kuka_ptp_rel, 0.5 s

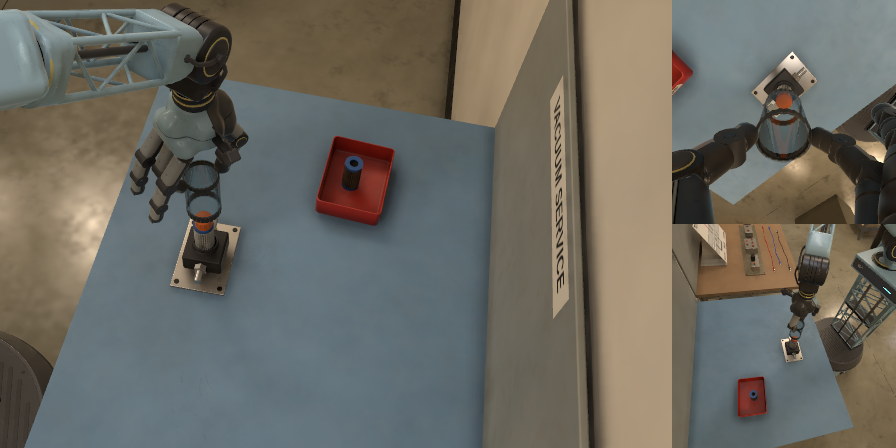R joints 35 47 61 111 -51 55 -156, 665 97 1090, 0 -1 -100, -89 -46 0, 51, tips 0 -39 175, 30 95 176, 0 36 177, -30 94 176. Torso joints 642. Camera 675 -633 2078, 16 52 -84, 98 -15 10

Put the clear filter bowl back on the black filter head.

PTP_REL {A1 0.26, A2 1.27, A3 0.49, A4 0.37, A5 -1.69, A6 -0.22, A7 -5.10}
GRIP(36.1)
